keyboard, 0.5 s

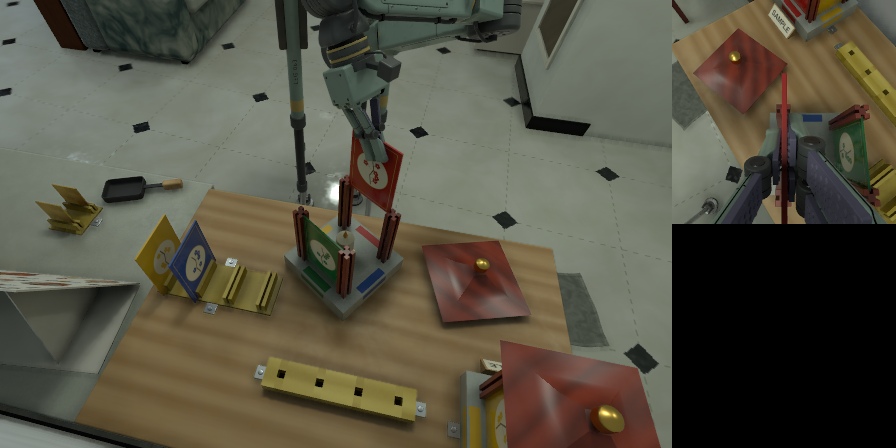R 79 406 469, 34 86 -37, -72 -1 -69, 3. Base. Camera 724, 2 79 61, 100 -2 0

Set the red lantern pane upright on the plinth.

> f74 w1 x3
